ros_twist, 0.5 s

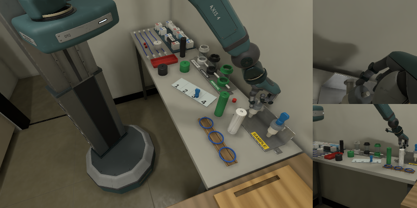R 688 339 100, 0 0 -100, 89 46 0, 14, tips 0 25 124, 25 64 125, 7 45 69. Base. Camera 680 -213 576, -47 49 -73, 77 64 -7

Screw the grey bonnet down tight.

twist: {linear: {x: 0.000, y: 0.000, z: 0.000}, angular: {x: 0.00, y: 0.00, z: 0.00}}
gripper: {position: 0.019}
thumb: {thumb_x: -0.002, thumb_y: -0.039, thumb_z: 0.006}
index: {index_x: -0.012, index_y: 0.039, index_z: 0.010}
middle: {middle_x: 0.000, middle_y: 0.000, middle_z: 0.000}
cmd_vel: {linear: {x: 0.000, y: 0.000}, angular: {z: 0.002}}
